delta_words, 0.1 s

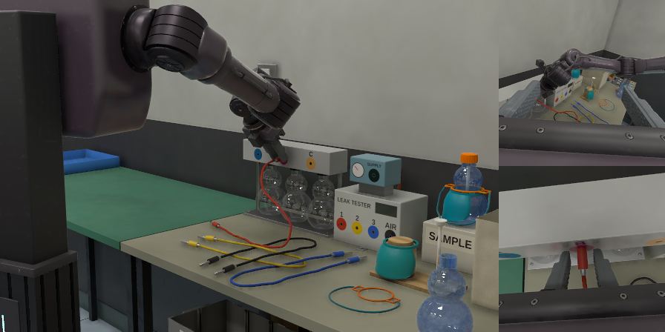R 82 314 1840, 47 78 42, 67 0 -75, 30. L -281 44 1779, 95 7 -32, -30 -13 -94, 110. Base. Camera 522, 0 18 98, 100 0 0

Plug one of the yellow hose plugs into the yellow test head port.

R right 0 L right 0 tipaway 0 B500500500
